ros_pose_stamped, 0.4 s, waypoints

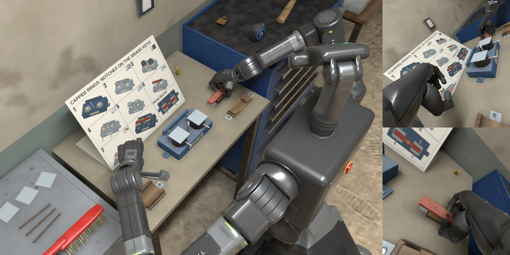R 471 -258 12, 0 0 -100, 100 1 0, 9, tips 18 29 106, 19 64 108, 6 43 66, -10 41 59, -22 41 53. L 449 225 121, 27 -31 -91, -62 67 -41, 9, tips 17 -30 106, 18 -64 108, 6 -44 74, -10 -40 66, -21 -39 59. Base. Camera -118 660 1157, 39 -48 -78, -77 -63 0
right_pose: {position: {x: 0.4707, y: -0.2576, z: 0.0117}, orientation: {x: -0.705, y: -0.710, z: -0.001, w: 0.000}}
right_gripper: {position: 0.0093}
right_thumb: {thumb_x: 0.0178, thumb_y: 0.0294, thumb_z: 0.1064}
right_index: {index_x: 0.0186, index_y: 0.0640, index_z: 0.1076}
right_middle: {middle_x: 0.0061, middle_y: 0.0433, middle_z: 0.0661}
right_ring: {ring_x: -0.0098, ring_y: 0.0411, ring_z: 0.0589}
right_little: {little_x: -0.0215, little_y: 0.0408, little_z: 0.0533}
left_pose: {position: {x: 0.4495, y: 0.2246, z: 0.1207}, orientation: {x: -0.354, y: 0.912, z: -0.196, w: 0.073}}
left_gripper: {position: 0.0093}
left_thumb: {thumb_x: 0.0175, thumb_y: -0.0298, thumb_z: 0.1064}
left_index: {index_x: 0.0179, index_y: -0.0643, index_z: 0.1080}
left_middle: {middle_x: 0.0060, middle_y: -0.0440, middle_z: 0.0743}
left_ring: {ring_x: -0.0098, ring_y: -0.0403, ring_z: 0.0661}
left_little: {little_x: -0.0212, little_y: -0.0394, little_z: 0.0594}
base: {forward: 0.0000, left: 0.0000, turn_left: 0.000}

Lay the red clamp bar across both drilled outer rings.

right_pose: {position: {x: 0.4705, y: -0.2566, z: 0.0267}, orientation: {x: -0.704, y: -0.710, z: -0.001, w: 0.001}}
right_gripper: {position: 0.0000}
right_thumb: {thumb_x: 0.0183, thumb_y: 0.0399, thumb_z: 0.1019}
right_index: {index_x: 0.0198, index_y: 0.0531, index_z: 0.1029}
right_middle: {middle_x: 0.0061, middle_y: 0.0433, middle_z: 0.0636}
right_ring: {ring_x: -0.0102, ring_y: 0.0422, ring_z: 0.0562}
right_little: {little_x: -0.0214, little_y: 0.0415, little_z: 0.0516}
left_pose: {position: {x: 0.4498, y: 0.2246, z: 0.1206}, orientation: {x: -0.354, y: 0.912, z: -0.196, w: 0.073}}
left_gripper: {position: 0.0092}
left_thumb: {thumb_x: 0.0176, thumb_y: -0.0298, thumb_z: 0.1064}
left_index: {index_x: 0.0181, index_y: -0.0639, index_z: 0.1080}
left_middle: {middle_x: 0.0060, middle_y: -0.0440, middle_z: 0.0742}
left_ring: {ring_x: -0.0098, ring_y: -0.0404, ring_z: 0.0663}
left_little: {little_x: -0.0212, little_y: -0.0386, little_z: 0.0600}
base: {forward: 0.0000, left: -0.0001, turn_left: 0.000}
